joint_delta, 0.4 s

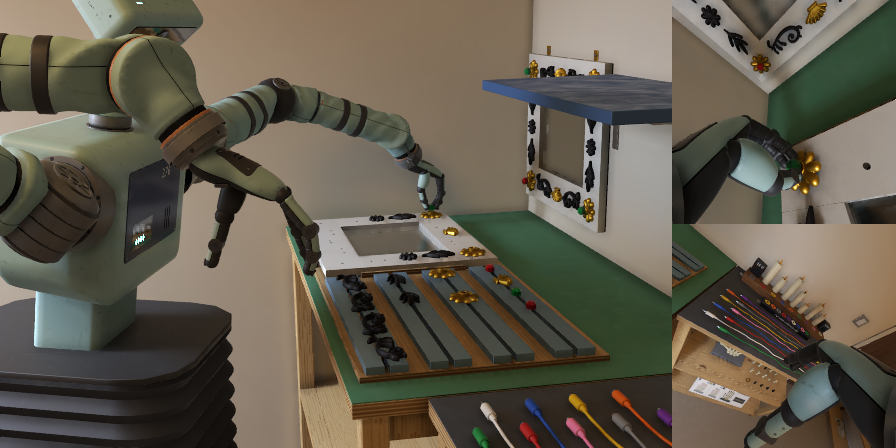R joints 56 133 -36 124 130 -60 41, 398 -393 263, 0 0 -100, 100 0 0, 81, tips 13 -10 103, 18 89 104, 3 90 105. L joints 62 100 -85 58 118 -39 30, 446 752 54, 0 -1 -100, -72 -69 0, 9, tips 13 -28 104, 20 -50 106, 6 -50 105. Torso joints 211. Base. Camera 638 -1148 495, -21 95 -24, 98 21 -3

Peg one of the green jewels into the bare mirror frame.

R499499501499500500500500 L496497500497502504497501t500501500i500499500m500499500 B500500500
